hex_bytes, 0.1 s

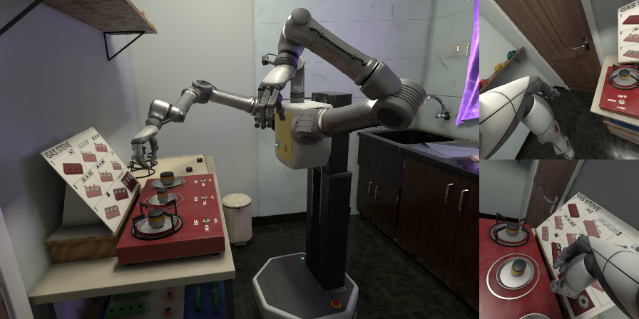R -372 324 1102, 6 99 -14, -58 -8 -81, 24, tips 15 30 134, 25 70 136, 7 70 135, -11 44 71. L 81 128 813, 0 100 0, 53 0 85, 104, tips 9 10 133, 25 -112 135, 6 -113 135, -11 -113 131. Base. Camera 535, -1 28 96, 100 4 0

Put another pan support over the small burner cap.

7897B180A800800800C58800800800800800800800800800800800800800800800800800800000800800800800800800800800800800800800800800800
